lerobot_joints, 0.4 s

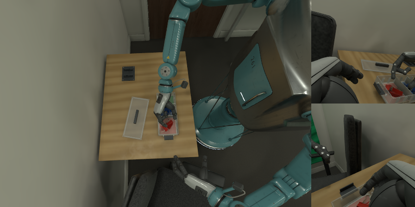R joints 96 10 -125 85 14 4 132, 450 128 63, -43 56 -71, 79 62 0, 24, tips 15 20 124, 15 74 126, 6 44 73. L joints -9 23 32 118 84 -77 9, 378 289 92, 1 -82 -57, -100 -1 0, 96, tips 15 12 123, 21 -106 124, 4 -106 125. Torso joints 264. Base. Camera 508 278 737, 1 -33 -94, -100 2 -1
{"right_j1.pos": 96.4, "right_j2.pos": 9.7, "right_j3.pos": -124.6, "right_j4.pos": 85.3, "right_j5.pos": 13.9, "right_j6.pos": 3.9, "right_j7.pos": 132.2, "right_grip.pos": 25, "right_thumb_x.pos": 15.3, "right_thumb_y.pos": 20.0, "right_thumb_z.pos": 124.1, "right_index_x.pos": 15.0, "right_index_y.pos": 74.3, "right_index_z.pos": 125.8, "right_middle_x.pos": 6.2, "right_middle_y.pos": 43.7, "right_middle_z.pos": 72.6, "left_j1.pos": -8.9, "left_j2.pos": 22.7, "left_j3.pos": 32.0, "left_j4.pos": 118.4, "left_j5.pos": 84.2, "left_j6.pos": -76.9, "left_j7.pos": 9.3, "left_grip.pos": 100, "left_thumb_x.pos": 15.1, "left_thumb_y.pos": 11.9, "left_thumb_z.pos": 123.1, "left_index_x.pos": 21.2, "left_index_y.pos": -105.6, "left_index_z.pos": 124.3, "left_middle_x.pos": 4.1, "left_middle_y.pos": -106.2, "left_middle_z.pos": 125.3, "t1.pos": 264.2, "forward.pos": 0.0, "left.pos": 0.0, "turn_left.pos": 0.0}

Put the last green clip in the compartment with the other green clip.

{"right_j1.pos": 103.2, "right_j2.pos": 10.1, "right_j3.pos": -125.8, "right_j4.pos": 89.8, "right_j5.pos": 16.8, "right_j6.pos": 3.6, "right_j7.pos": 134.5, "right_grip.pos": 24, "right_thumb_x.pos": 15.5, "right_thumb_y.pos": 20.3, "right_thumb_z.pos": 124.1, "right_index_x.pos": 15.0, "right_index_y.pos": 73.3, "right_index_z.pos": 124.8, "right_middle_x.pos": 6.2, "right_middle_y.pos": 43.7, "right_middle_z.pos": 74.1, "left_j1.pos": -8.9, "left_j2.pos": 22.7, "left_j3.pos": 32.0, "left_j4.pos": 118.4, "left_j5.pos": 84.2, "left_j6.pos": -76.9, "left_j7.pos": 9.3, "left_grip.pos": 100, "left_thumb_x.pos": 15.1, "left_thumb_y.pos": 11.9, "left_thumb_z.pos": 123.1, "left_index_x.pos": 21.2, "left_index_y.pos": -105.6, "left_index_z.pos": 124.3, "left_middle_x.pos": 4.1, "left_middle_y.pos": -106.1, "left_middle_z.pos": 125.3, "t1.pos": 264.2, "forward.pos": -0.3, "left.pos": 0.2, "turn_left.pos": 0.0}
